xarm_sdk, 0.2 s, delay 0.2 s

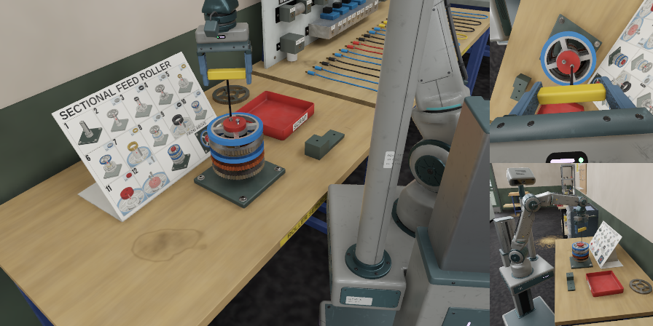R 218 461 291, -1 0 -100, -6 100 0, 89. Base. Camera -630 281 682, 79 15 -59, 13 -99 -7
arm.set_servo_cartesian([218.3, 460.8, 291.3, -179.8, -0.4, -176.5])
arm.set_gripper_position(689)
base.move(0.0, 0.0, 0.0)

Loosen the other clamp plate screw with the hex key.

arm.set_servo_cartesian([217.2, 461.5, 291.6, -179.5, 0.1, -227.9])
arm.set_gripper_position(612)
base.move(-0.1, 0.0, 0.0)
